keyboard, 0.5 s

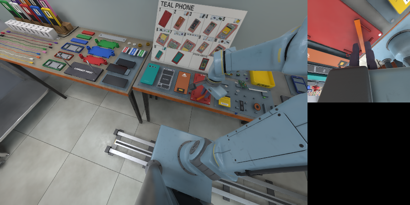R 262 451 289, 4 100 -4, 46 -5 -89, 14. Base. Camera 1310, 0 89 46, 100 0 0

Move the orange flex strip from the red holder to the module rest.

> d5 f12 w2
